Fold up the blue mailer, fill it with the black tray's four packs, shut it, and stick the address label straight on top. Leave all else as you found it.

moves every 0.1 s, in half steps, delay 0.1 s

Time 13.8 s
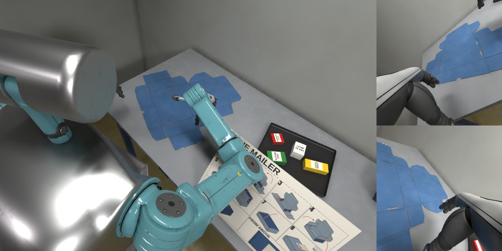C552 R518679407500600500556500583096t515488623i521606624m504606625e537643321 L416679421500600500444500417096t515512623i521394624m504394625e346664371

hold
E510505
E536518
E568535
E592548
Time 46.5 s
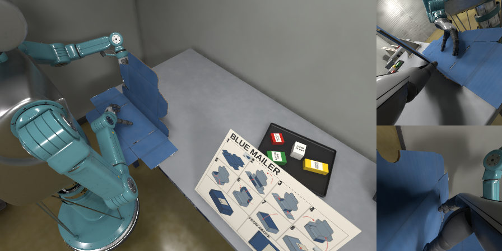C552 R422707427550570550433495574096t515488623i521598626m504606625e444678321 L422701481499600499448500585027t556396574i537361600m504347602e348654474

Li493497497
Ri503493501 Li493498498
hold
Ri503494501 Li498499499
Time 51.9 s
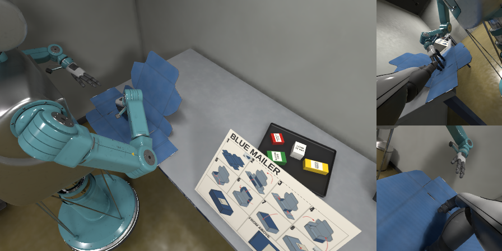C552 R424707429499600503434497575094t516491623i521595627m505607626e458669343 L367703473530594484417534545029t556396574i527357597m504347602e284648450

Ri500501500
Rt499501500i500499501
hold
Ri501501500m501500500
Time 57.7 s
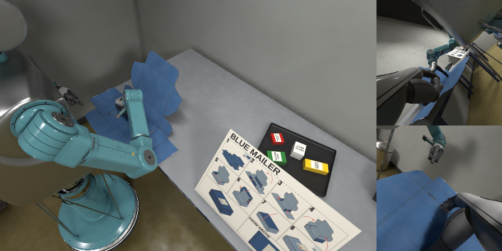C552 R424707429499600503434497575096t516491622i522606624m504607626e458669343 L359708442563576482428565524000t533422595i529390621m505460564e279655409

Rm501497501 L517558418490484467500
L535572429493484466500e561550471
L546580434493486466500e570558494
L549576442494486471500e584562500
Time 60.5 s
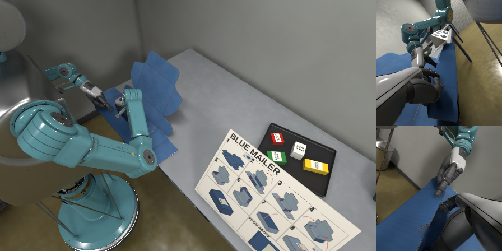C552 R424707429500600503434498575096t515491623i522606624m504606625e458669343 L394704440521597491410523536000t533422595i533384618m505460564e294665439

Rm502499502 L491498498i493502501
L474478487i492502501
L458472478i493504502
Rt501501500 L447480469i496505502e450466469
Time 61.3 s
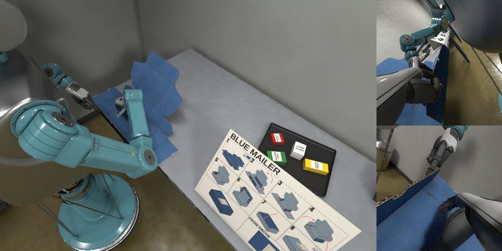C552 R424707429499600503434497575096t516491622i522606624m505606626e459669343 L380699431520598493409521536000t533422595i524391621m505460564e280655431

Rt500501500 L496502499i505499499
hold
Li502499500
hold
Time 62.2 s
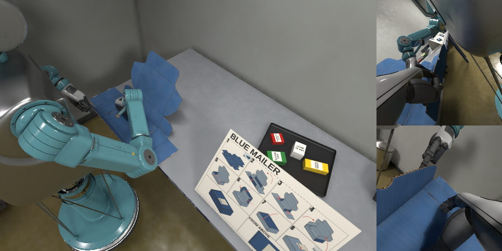C552 R424707429500600502434498575096t516491622i522606624m504607625e458669343 L378700430519598493409521535000t533422595i529390622m505460564e278653429

hold
Rm501499502
hold
hold
hold
hold
hold
Rm500498501
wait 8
Rt501501500
hold
hold
hold
hold
Rm501498502
hold
hold
hold
hold
R498506493
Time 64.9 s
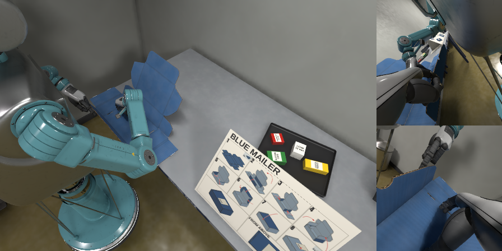C552 R424707429499600503434497575096t516491622i522606624m504606626e458669343 L378700430519598493409521535000t533422595i529390622m505460564e278653429

R501494490m500498501 L497500506500502500500
R517490475t499498501 L484502521500514500500
R536490457t499496501 L469502540499528501500
R545498447m500501499 L463502550500536500500e498454577
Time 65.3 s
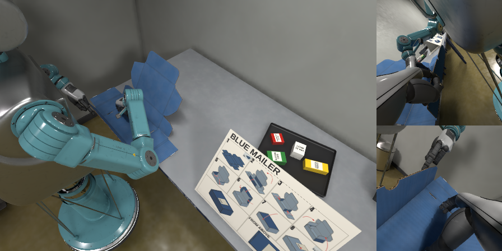C552 R426705425500600500434500575096t516491623i522606624m504605627e460668342 L375701433519598491411521542000t533422595i529390622m505460564e278651432

R543506450 L464502551500536500500e505466561
R527518467 L476512548500528500500e512484546
R511526488 L491524546500520500500
R503522497 L515526546500512500500
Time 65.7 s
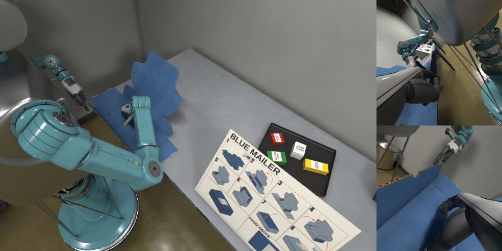C552 R433707417500600501434499575096t515488623i522606624m505607625e464667331 L369702443516598487423521561000t533422595i529390622m505460564e278643446

L535520548
Rm499500501 L552504544
L563490535
Rm498500501 L572486519
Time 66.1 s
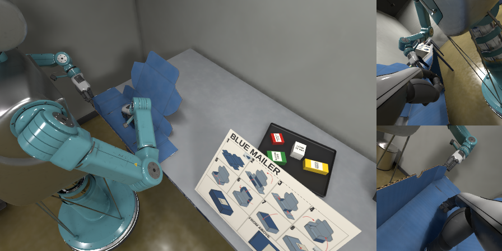C552 R433707417499600502434498575096t515488623i522606624m505607624e464667330 L377705452516598486426521564000t533422595i529391622m505460564e287649453

L577490502
L573498479
Rm498500502 L564504458i499499499
L548510441i499498499
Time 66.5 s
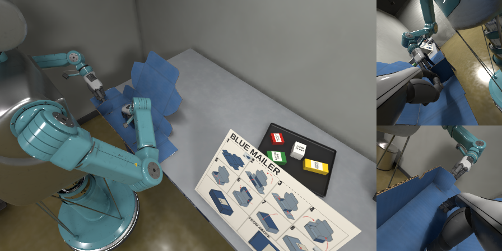C552 R433707417499600502433498575096t515488623i522606624m505607624e464667330 L392703451515598487426520564000t533422595i529391622m505460564e299657458

R501518499494500497500 L532514432
R501518499 L511518429
Rm498500501 L492520434i500498499
L491514457
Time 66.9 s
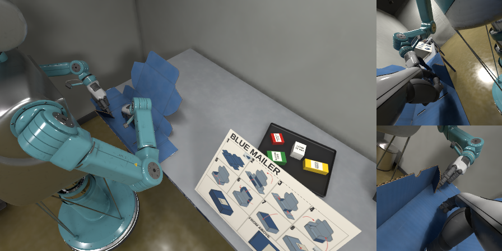C552 R433707417499600503433497574096t515488623i522606624m505606625e464667330 L397706436516598487425520563000t533422595i528390621m505460564e304663454

Li501499500
hold
Rm498500501 L500498508
L505484539
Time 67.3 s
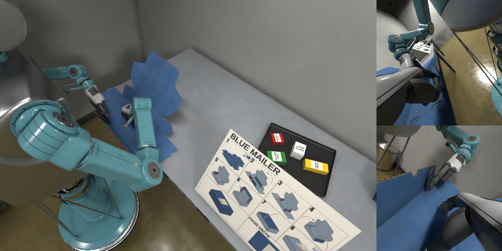C552 R433707417499600503433497574096t515488623i522606624m504606625e464667330 L396707433516598487425521563000t533422595i528389621m505460564e302664451

L508470575i501501500e513486533
L486470590e496472534
L461478588i500501500
L462488593
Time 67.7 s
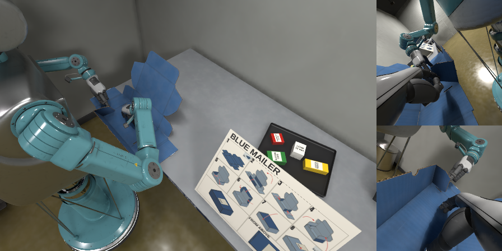C552 R433707417499600503433497574096t515488623i522606624m504606625e464667330 L395702447516598487426521563000t533422595i529390621m505460564e303660457

L481498599
L507504606
L523508609
L531510609
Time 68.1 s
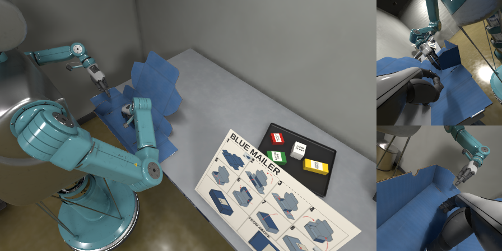C552 R433707417499600503433497574096t515488623i522606624m504606625e464667330 L392701468516598486426521563000t533422595i529390621m505460564e303655462

Rm498501501 L538510604
L557512592
L575512575
L573514544
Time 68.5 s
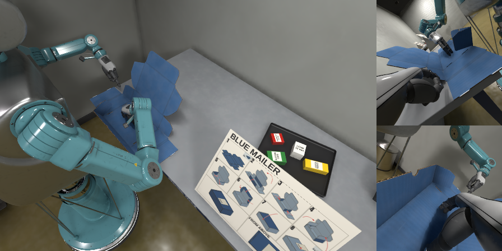C552 R433707417499600503433497574096t515488623i522606624m504606625e464667330 L402703489516598486426522563000t533422595i529390621m505460564e320657470

L559518513
L534524471
L508522440
L477502433
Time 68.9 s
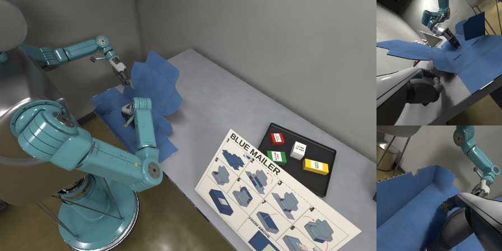C552 R433707417499600503433497574096t515488623i522606624m504606625e464667330 L412707488516598486426521564000t533422595i529390621m505460564e334658471

L459476441
L463466437
L481470426
L506482422
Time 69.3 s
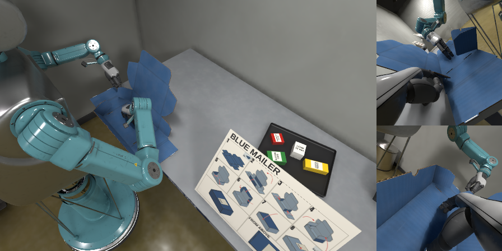C552 R433707417499600503433497574096t515488623i522606624m504606625e464667330 L405703474516598487425520563000t533422595i528390621m505460564e321660467

L527494422
L548508435i501499500
L564518450
L574530475
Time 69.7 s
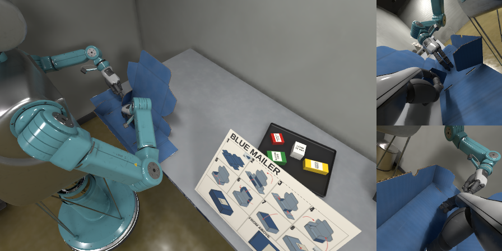C552 R433707417499600503433497574096t515488623i522606624m504606625e464667330 L412702459516598487425520563000t533422595i529391622m505460564e320663463

L572534492i501499500
L545524501
L517508502
Rm498501501 Li500499499
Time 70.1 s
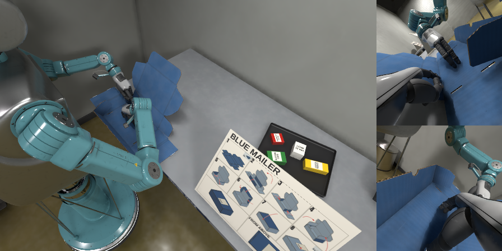C552 R433707417499600503433497574096t515488623i522606624m504606625e464667330 L424707457515598486426521563000t533422595i530390622m505460564e332667462

L494498503i499498499
L468480503i499499499
L437460507i499500500
Rt500501500 L424460531i499501501
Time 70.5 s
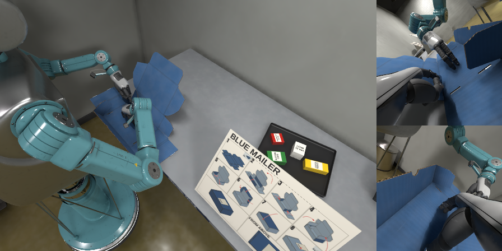C552 R433707417498600503433497574096t515488623i522606624m504606625e464667330 L419704457516598487425521563000t533422595i529389621m505460564e330666462

L426470555i499501501
L435466566499500501500
L447458562i500501500
L468470538
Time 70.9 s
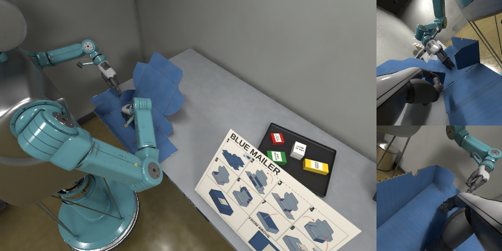C552 R433707417499600503433497574096t515487623i522606624m504606625e464667330 L404696468516598487425521563000t533422595i528390622m505460564e316659466

L488490516
Rt501502500
hold
Rt501503501
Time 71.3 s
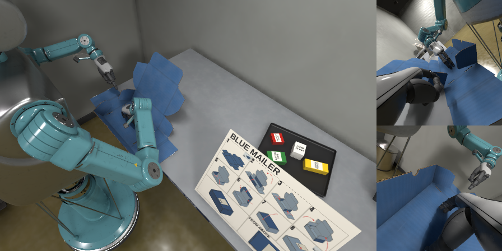C552 R433707417499600503433497574096t515488622i522606624m504607625e464667330 L401693471516598487425521563000t533422595i529390621m505460564e313656468

Rt501504501
hold
Rt501505501m498501500 Lt500508510i499501501m500501506
Rt501505501 Lt497530525i496502502m500499526
Rt501505501 L501500501t490568531i494503502m499470554
Rm498500501 Lt486576520i494504502m499447553
